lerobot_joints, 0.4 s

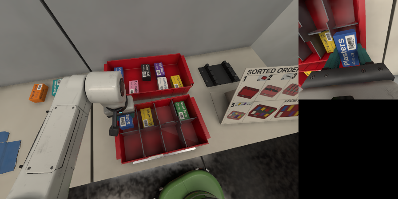R joints -87 75 101 108 -73 -84 -11, 674 201 945, 0 0 -100, 22 98 0, 50. Torso joints 513. Base. Head -24 65. Camera 498 170 1412, 39 -17 -90, -41 -91 0
{"j1.pos": -87.1, "j2.pos": 75.5, "j3.pos": 101.3, "j4.pos": 107.8, "j5.pos": -72.7, "j6.pos": -83.9, "j7.pos": -10.5, "grip.pos": 53, "t1.pos": 513.3, "forward.pos": 0.0, "left.pos": 0.0, "turn_left.pos": 0.0, "pan.pos": -24.1, "tilt.pos": 64.7}

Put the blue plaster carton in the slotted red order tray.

{"j1.pos": -86.3, "j2.pos": 73.2, "j3.pos": 104.8, "j4.pos": 104.8, "j5.pos": -69.7, "j6.pos": -81.0, "j7.pos": -10.4, "grip.pos": 45, "t1.pos": 514.9, "forward.pos": 0.0, "left.pos": 0.0, "turn_left.pos": 0.0, "pan.pos": -24.1, "tilt.pos": 64.7}
